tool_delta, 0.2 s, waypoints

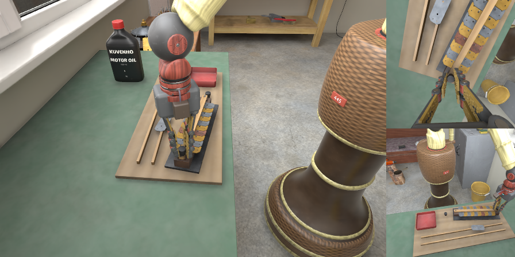R -38 425 421, 2 100 -2, 96 -1 28, 18. Camera 504, -1 65 76, 100 2 0

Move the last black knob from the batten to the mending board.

R501501499501493501482
